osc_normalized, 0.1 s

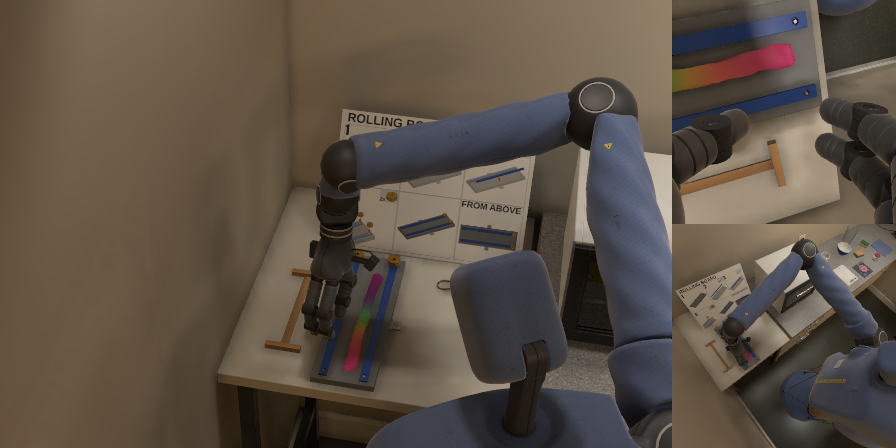R 653 168 113, -19 7 -98, -81 55 20, 52, tips 0 -38 177, 15 36 178, -15 36 178. Base. Camera -790 328 1527, 77 -9 -63, -12 -99 0

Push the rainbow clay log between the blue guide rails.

[0.023, 0.029, 0.037, 0.000, 0.000, 0.000, 0.22, 0.000, 0.000, 0.000, 0.000, 0.000, 0.000, 0.000, 0.000, 0.000, 0.000, 0.000, 0.000]
